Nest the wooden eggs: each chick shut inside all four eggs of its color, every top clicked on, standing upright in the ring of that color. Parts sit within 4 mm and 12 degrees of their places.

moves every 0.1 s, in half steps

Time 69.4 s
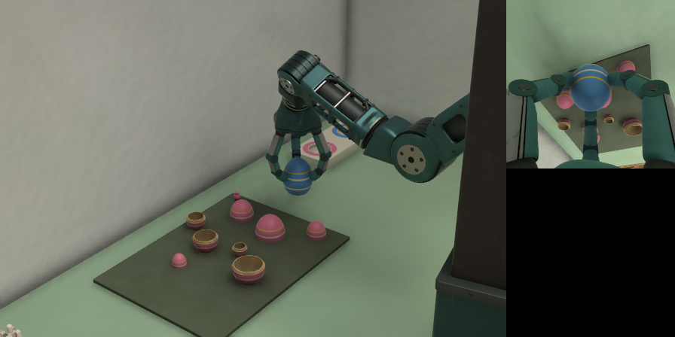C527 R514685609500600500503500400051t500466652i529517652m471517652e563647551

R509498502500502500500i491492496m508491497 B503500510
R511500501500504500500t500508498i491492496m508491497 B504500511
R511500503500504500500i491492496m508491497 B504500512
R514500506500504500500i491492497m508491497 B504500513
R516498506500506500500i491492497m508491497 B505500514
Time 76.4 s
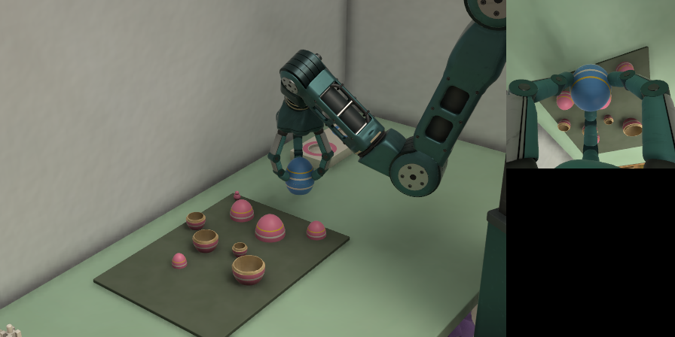C527 R515686609500600500503500400051t500466652i529517652m471517652e566665571

R503498503500502500500i491492497m508491497
R501498502i491492497m508491497
Ri491492496m508491497
Ri491492496m508491497
R500500500i491492497m508491497
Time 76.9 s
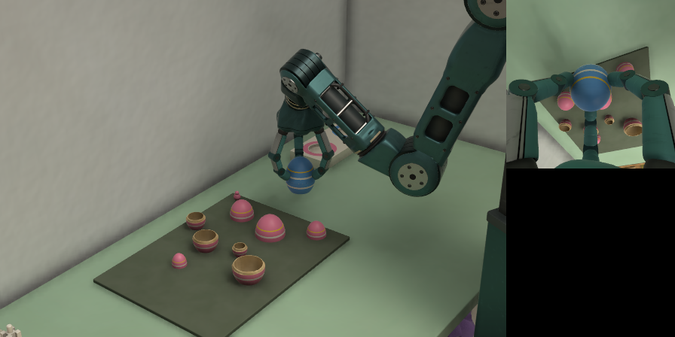C527 R515685610500600500502500400051t500466652i529517652m471517652e566665572

Ri491492497m508491497
Ri491492497m508491497
Ri491492497m508491497
Ri491492497m508491497
R503498510i491492497m508491497
R509498522i491492497m508491497
R517498543i491492497m508491497
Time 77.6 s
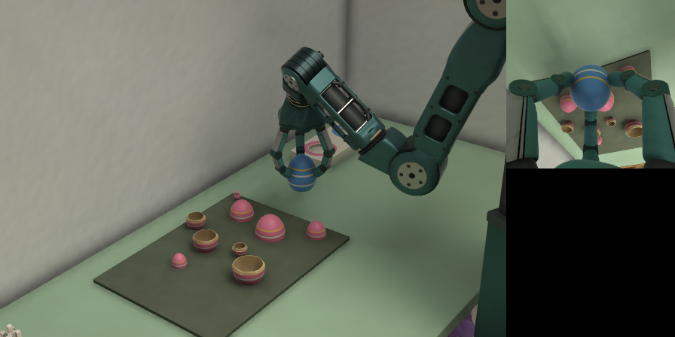C527 R516685613500600500502500400051t500466652i529517652m471517652e566665572

R522498562i491492497m508491497
R529498579502502499500i491492496m508491497
R532500588i491492496m508491497
R534500594i491492496m508491497
R536498596i491492497m508491497
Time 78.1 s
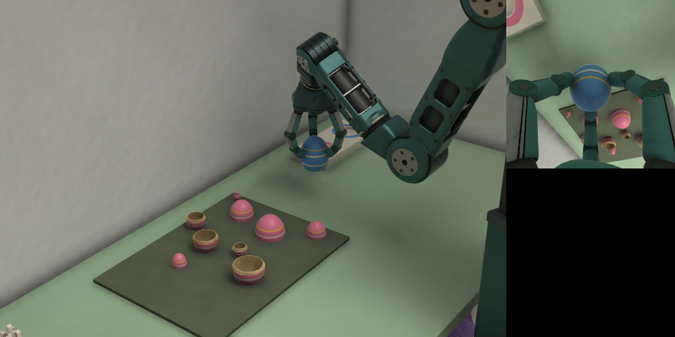C527 R525685636501600500501500400051t500466652i529517652m471517652e566664581

R536498596501502502500i491492497m508491497
R536500596i491492497m508491497
R535500596i491492497m508491497
R534498594i491492497m508491497
R534498594i491492497m508491497
